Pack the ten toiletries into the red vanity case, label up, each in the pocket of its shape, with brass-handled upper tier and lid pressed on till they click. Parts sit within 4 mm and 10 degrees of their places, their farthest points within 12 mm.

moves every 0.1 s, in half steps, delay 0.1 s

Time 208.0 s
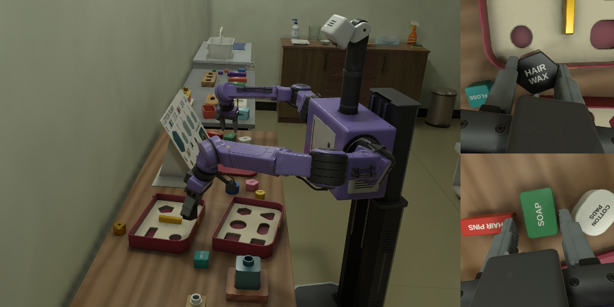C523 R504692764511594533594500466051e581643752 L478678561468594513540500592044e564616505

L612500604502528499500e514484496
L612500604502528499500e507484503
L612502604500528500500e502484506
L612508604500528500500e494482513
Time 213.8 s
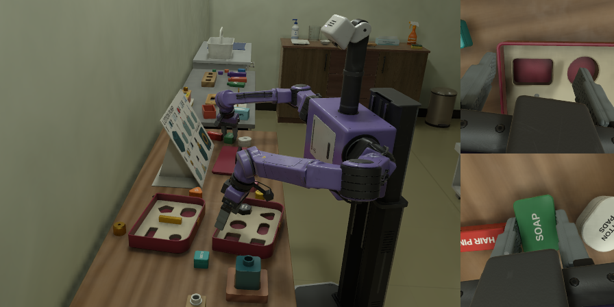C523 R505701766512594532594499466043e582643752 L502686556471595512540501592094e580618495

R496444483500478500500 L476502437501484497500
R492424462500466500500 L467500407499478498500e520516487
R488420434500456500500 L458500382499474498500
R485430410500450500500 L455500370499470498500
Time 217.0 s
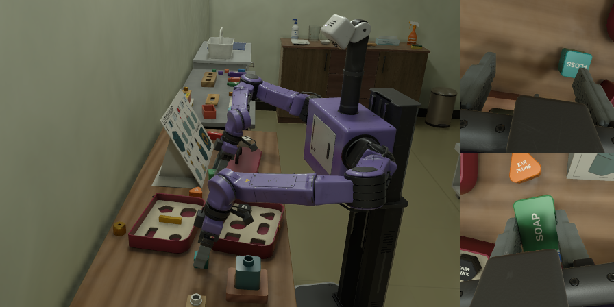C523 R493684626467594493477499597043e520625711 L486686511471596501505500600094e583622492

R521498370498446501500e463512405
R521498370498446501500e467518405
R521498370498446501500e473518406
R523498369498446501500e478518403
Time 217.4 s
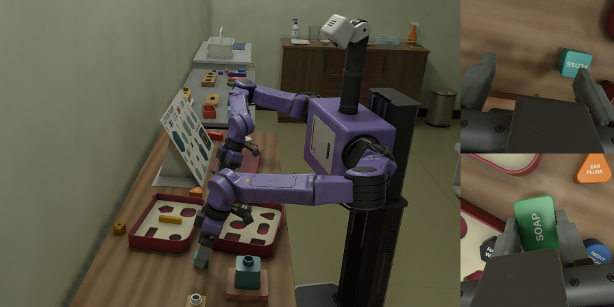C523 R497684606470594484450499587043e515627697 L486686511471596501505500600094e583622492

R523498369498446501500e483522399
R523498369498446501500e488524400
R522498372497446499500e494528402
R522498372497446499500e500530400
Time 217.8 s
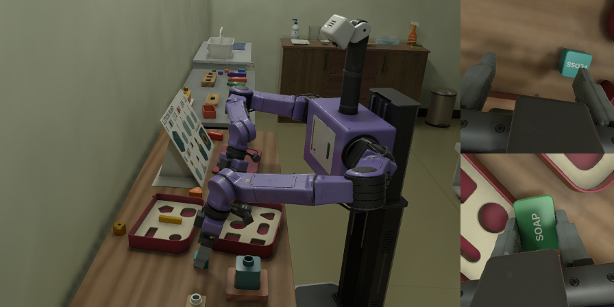C523 R500684588475594477430499571043e512630685 L486686511471596501505500600094e583622492

R522500372497446499500e506530399
R522502372498446501500e513534394
R521510384498450501500
R519520400498456501500
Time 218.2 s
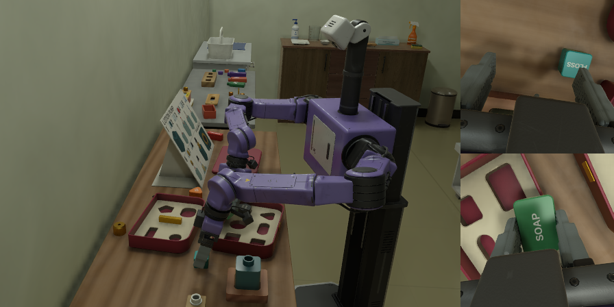C523 R504684568484594471412500548043e513634668 L486686511471596501505500600094e583622492

R512526430498466501500
R505526456498476501500
R501518480498486501500
hold
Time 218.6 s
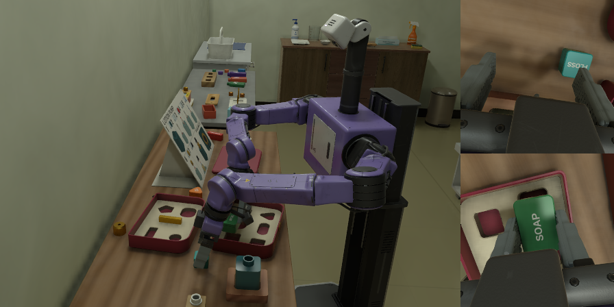C523 R506687555490594468404500528043e516638657 L486686511471596502505500600094e583622492

hold
hold
hold
R500512500
R500524500e501518502
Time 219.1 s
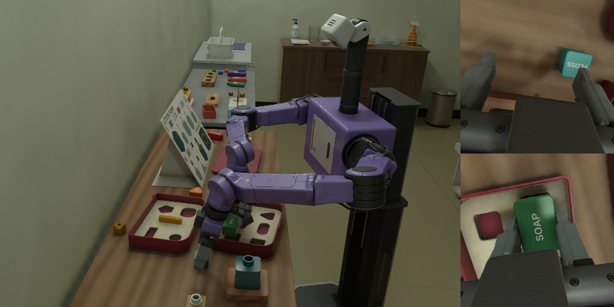C523 R506689554491594467403500525043e516639656 L486686511471596502505500600094e583622492

R502538499e502524499
R502542499e502528496
R502540499
R502534499
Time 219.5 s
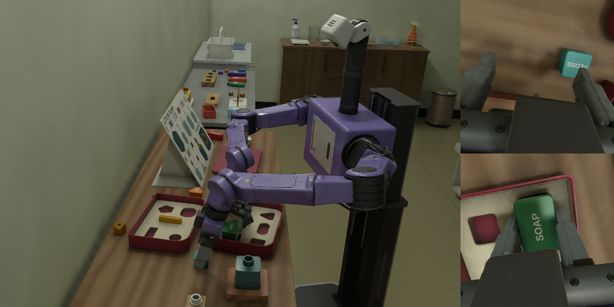C523 R507694554491594467403500525043e516642656 L486686511471596502505500600094e583622492

R500530500
R501526502
R501520502
R500514500500500500510
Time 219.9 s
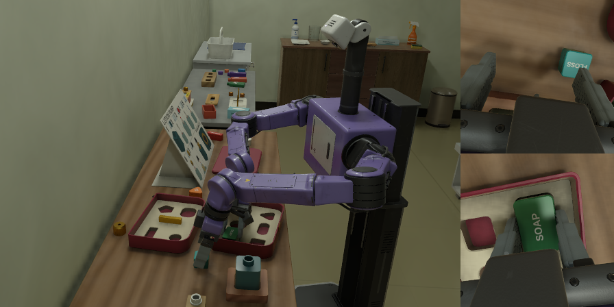C523 R507699554491594467403500525043e516645656 L486686511471596502505500600094e583622492

R500508500500500500508
hold
hold
hold
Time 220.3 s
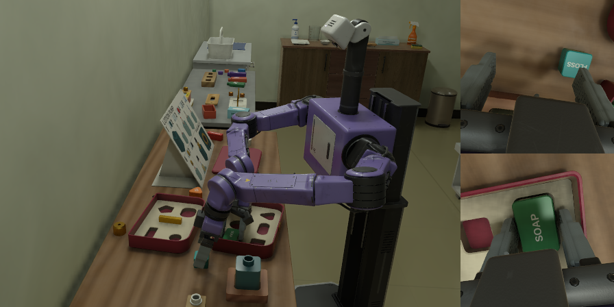C523 R507700554491594467403500525051e516645656 L486686511471596502505500600094e583622492

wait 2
R501484502 L502500511500500500470
R499466506e497486502 L503504524
R490438525500506500500e489470524 L507508548
R479424549503512501517e484460546 L512512566
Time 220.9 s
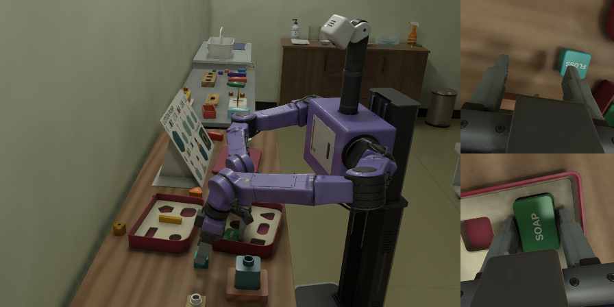C523 R507697554491594467403500525051e516643656 L486687513471596502505500600064e582622493

R465430587502520499500e477460579 L512516578
R455450612502524499500e477466601 L511520576
R451472624502524499500e481478612 L506522558
R454488617503520498500e488486603 L502522537
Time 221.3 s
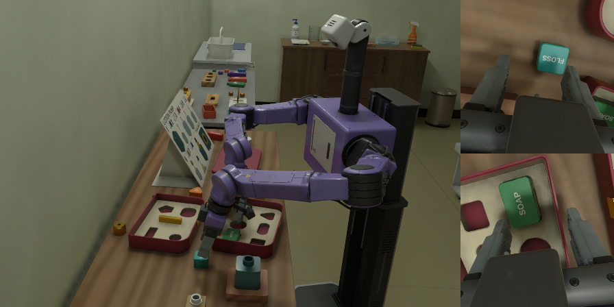C523 R502687566488594468406499535068e513638670 L488689524471596501505500600064e580621494

R462496593503516498500e494492583 L499516517
R474500567503512498500e498496556
R486500537
hold
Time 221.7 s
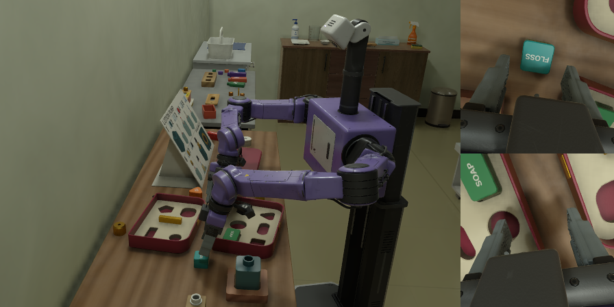C523 R496686580486594470409500542068e512637680 L488692528471596501505500600064e579621494

hold
hold
hold
hold
R494500516500502500500 L496514500
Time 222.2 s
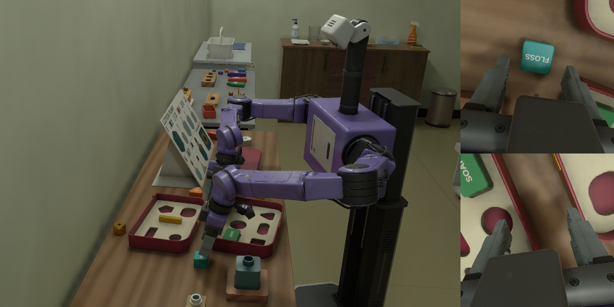C523 R495686582486595471410500544068e512637681 L488692528471596502505500600064e579621494

R487502535500506500500 L491528501498500501500
R472502568500512500500e503500560 L488542500
R461502599502516499500e509502584 L487546501
R453500623502520499500e517502603 L489540502
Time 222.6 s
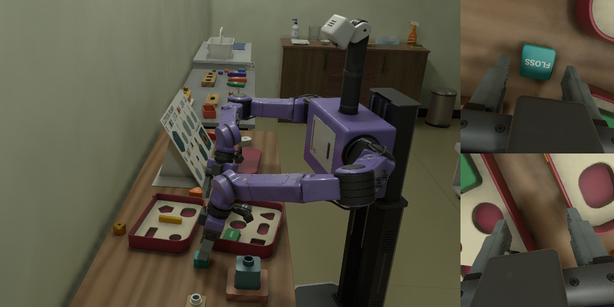C523 R493687588485595472412500547068e512637685 L486696527471596501505500600064e577622495

R449500635502522499500e524500611 L492532503
R445500640503524498500e531500611 L494518502
R443502641503526498500e536500605 L497510499501500502471
R446510630503524498500e537502591 L497506499
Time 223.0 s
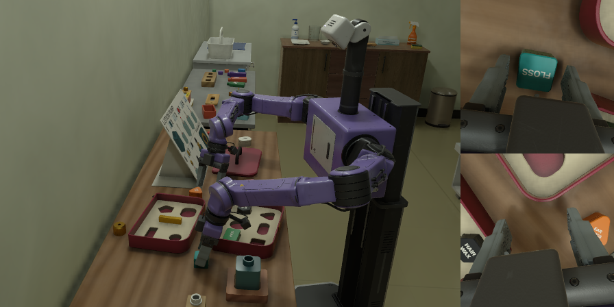C523 R484687611482595475419500558068e517637706 L485701528471596501505501600056e575623496

R451518612503522498500e535506577
R463526579502516499500e524512549 L500504500500500500500e500502500
R474530548502512499500 Le500500500
R484524520 L500504500500500500492
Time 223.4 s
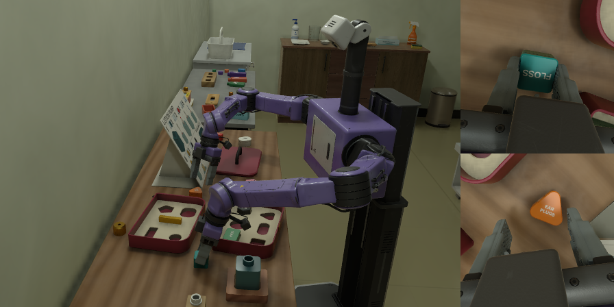C523 R478689625481595477425500566068e521638714 L485701528470595501505500600041e575624496

R493514507
hold
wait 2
L500490500
L503472501500502500500
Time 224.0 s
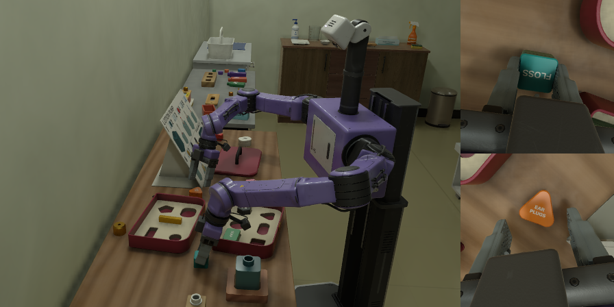C523 R477692627480596478426500567068e521639716 L485701528470595501505500600041e575624496

L515440509500506500500
L534414519500510500500
L565410534500512500500e558478479
L591424549500514500500e568490476
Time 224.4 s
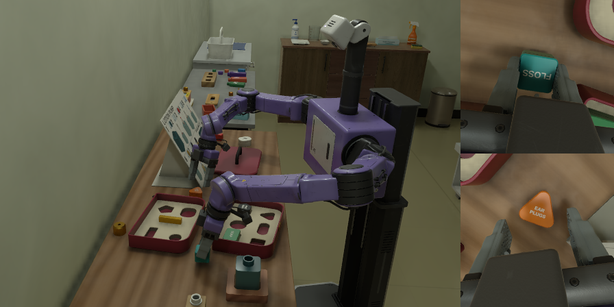C523 R476692627480596478426500567068e521639716 L486694529470595502507500600041e578621495

L612450559499514498500e574506471
L623472566499514498500
L627488568501514497500
L627498568501514497500
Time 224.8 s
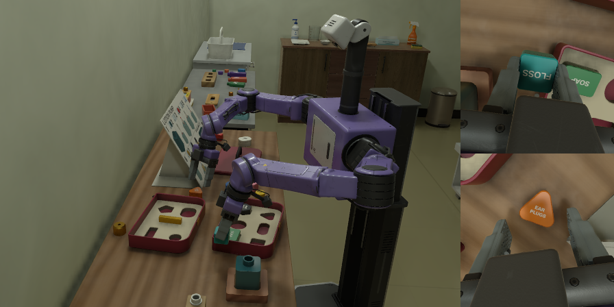C523 R477692627480596478426500567068e521639716 L502684537470595504514501599041e589621491

L619508564502514499500
L605518556500512500500
L576528541500510500500
L548530526
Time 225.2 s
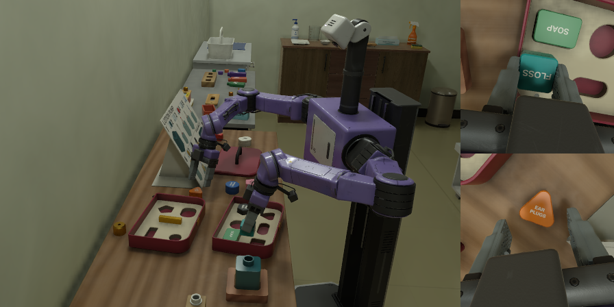C523 R477692627480596478426500567068e521639716 L522685547470595506522501598041e600625487

L523522514
L510514505501502497500
L504504502
hold
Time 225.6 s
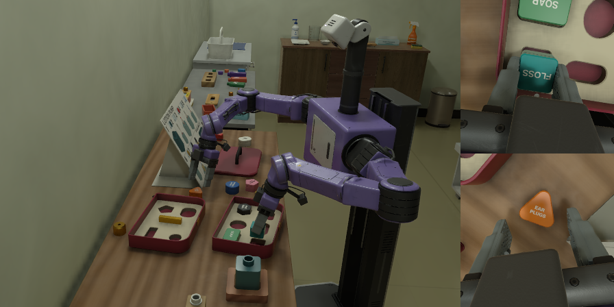C523 R476692627480596478426500567068e521639716 L526689550471595507524501597041e601627487

hold
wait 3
L501500497
hold
hold
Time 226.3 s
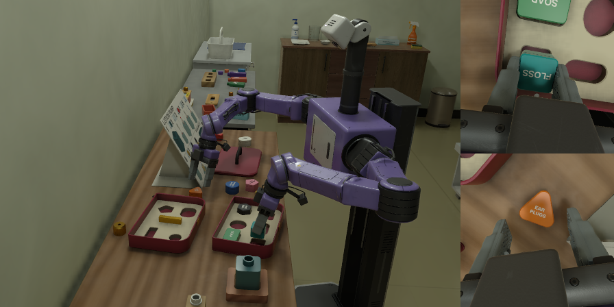C523 R477692627480596478426500567068e521639716 L526689550471596507524500597041e601627487

hold
hold
L500512500
L500524500
L500536500
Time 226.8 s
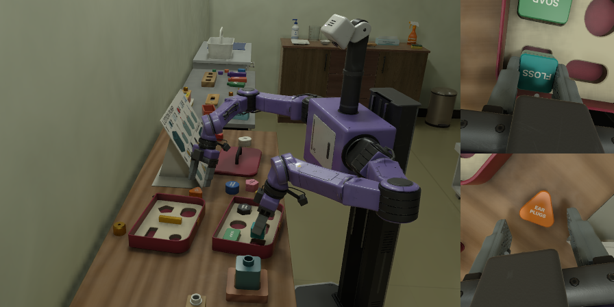C523 R477692627480596478426500567068e521639716 L526689550471596507524500597041e601627487

L500540500
L500538500
L500534500
L500528500
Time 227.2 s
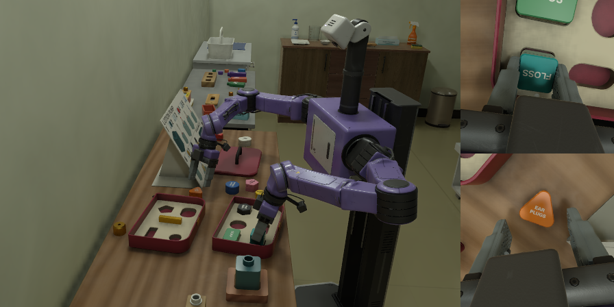C523 R477692627480596478426500567068e521639716 L526695549471596507524500597041e600628487

L500524500
L500518500
L500514500498500501510
L500508500500500500508
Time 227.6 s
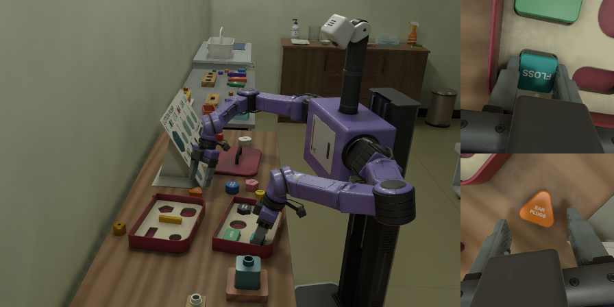C523 R476692627480596478426500567068e521639716 L526699549471596507524500597042e599628487

hold
hold
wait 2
R498514497 L503484501
R495528492 L501468502498504501500
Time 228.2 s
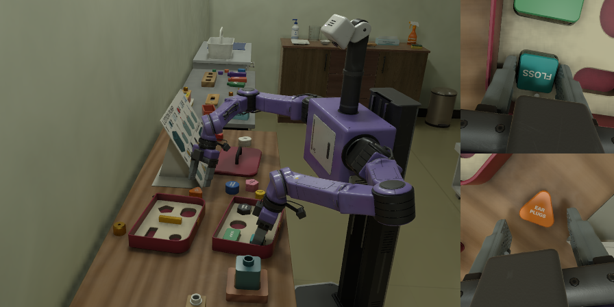C523 R477692627480596478426500567068e521639716 L526700549471596507524500597049e599628487

R494542487 L498452501499514503500
R494546487 L496448500499528503500
R494540490 L490448495502540503500
R496532493e497520492 L485454491502550503540
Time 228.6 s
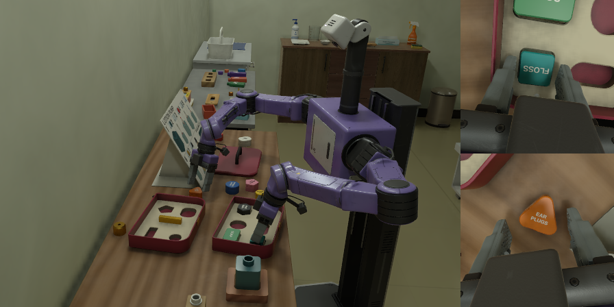C523 R476697625480596478426500567068e521641714 L526694550471595508530501595049e601628487

R497520495 L474462486502552503540
R498512497500500500470 L469470482502554503537
R497506499 L465480479502550503500
R497504499 L468488480505546504500
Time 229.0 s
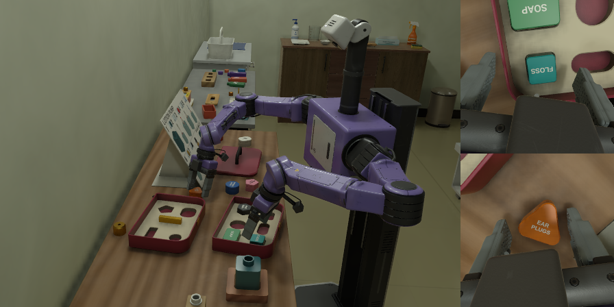C523 R475701624480596478426500567063e520643713 L523688548473595517554501584094e604628487

L476494485504534502500
L484498489502524503500
R500504500500500500492 L490498495501514502500
L493500497
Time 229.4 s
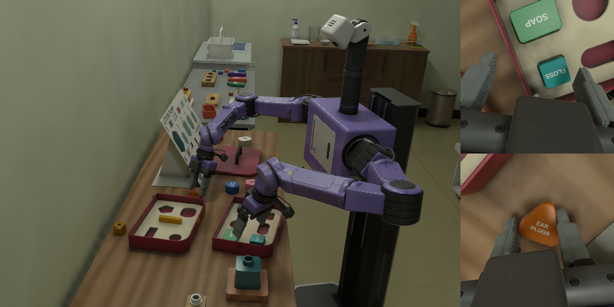C523 R475701624480596478426500567044e520643713 L519686545476594524572500570094e602628487

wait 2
L500500500
hold
R500500500
R500488500
R503470498500504500500
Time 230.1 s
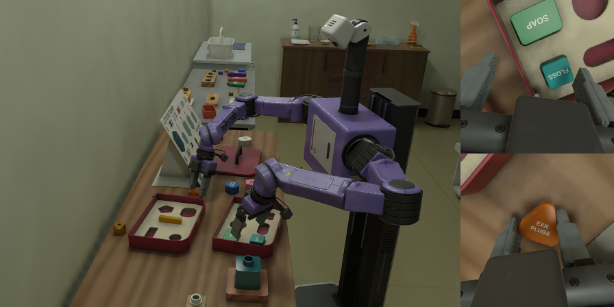C523 R475701624480596478426500567044e520643713 L518686545476594525573500568094e602628487

R520440490500510500500
R543418477500518500500e493456493
R572416461500524500500e491452482
R597430445500528500500e486450466
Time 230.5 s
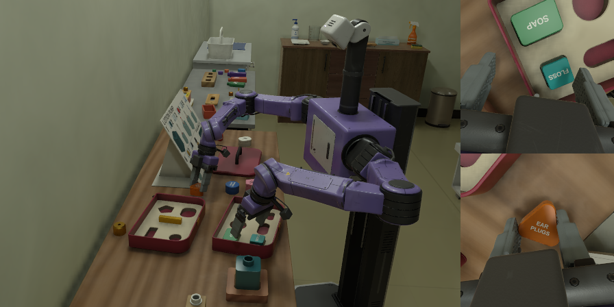C523 R478692622479596479430500572044e519637712 L518686545476594525573500568094e602628487

R615452435502528499500e482454457
R623470433502528499500e479454442
R628484430501528497500e478458429
R628492430499530498500e480454413
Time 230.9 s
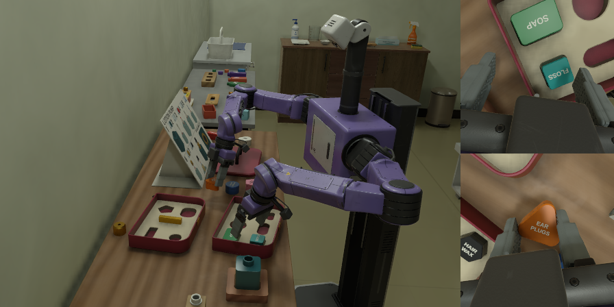C523 R495684612476596483442500581044e516630704 L518686545476594525573500568094e602628487

R630498428500530500500e482450405
R630500428500530500500e487446392
R630500428500530500500e494448380
R629502431499530498500e504446376
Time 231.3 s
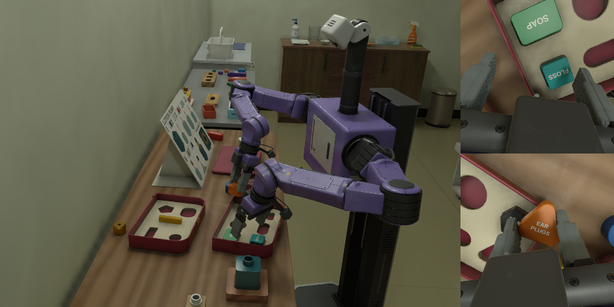C523 R515684601473596487455499590044e514622688 L518686545476594525573500568094e602628487

R620510435499528498500e511456376
R605518445499524498500e516468388
R574526460500518500500e513484416
R547528477500512500500e509498444
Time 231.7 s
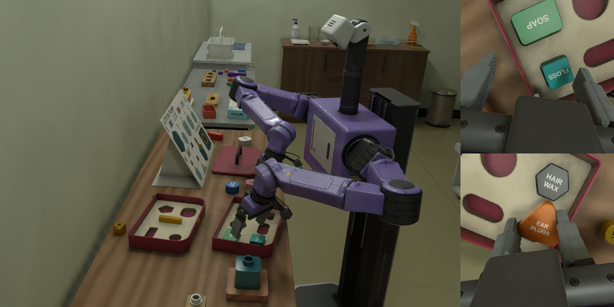C523 R532685592472596491468500595044e515617673 L518686545476594525573500568094e602628487

R521522489
hold
hold
hold
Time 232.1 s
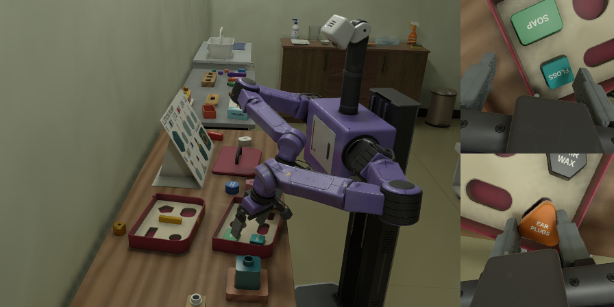C523 R538689589472596492473500596044e516616666 L518686545476594525573500568094e602628487

hold
R502512499
R502524499499502498500
R502536499
R502540499
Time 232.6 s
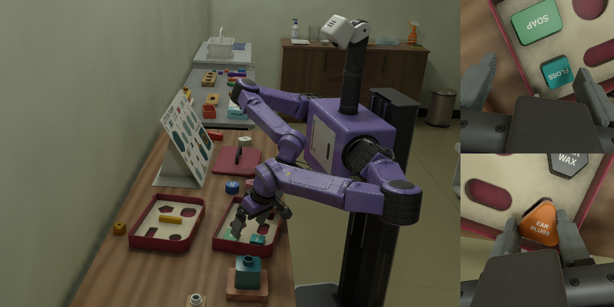C523 R538691589472596492473500596044e516618665 L518686545476594525573500568094e602628487

R502540499498500501500e494526494
R500536500
R500530500
R501524502
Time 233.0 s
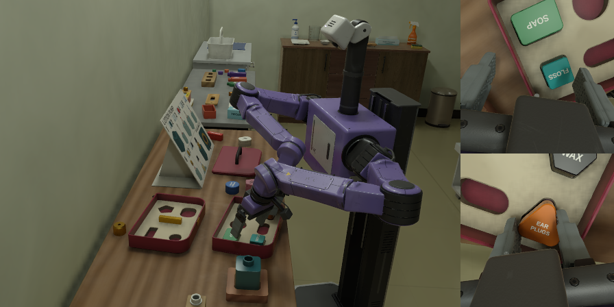C523 R538696589472596492474500596044e515621664 L518686545476594525573500568094e602628487

R500518500
R500514500500500500510
R500508500500500500508
hold
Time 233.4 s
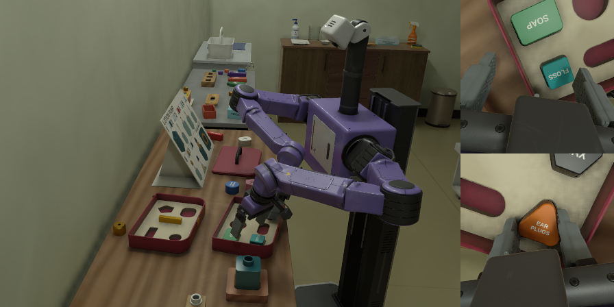C523 R538700589472596492474500596054e515622664 L518686545476594525573500568094e602628487

hold
hold
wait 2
R500484500
R500464500e501482509
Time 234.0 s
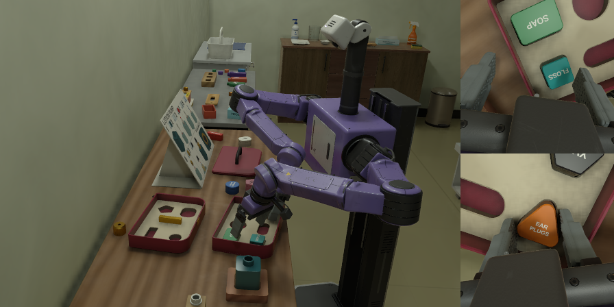C523 R538700589472596492474500596052e515622664 L518686545476594525573500568094e602628487

R500426500e508460512
R500394500500502500500e512442519 L499500503500500500480
R499368503e519424526 L500500514
R498354508500504500500e523418533 L498500534
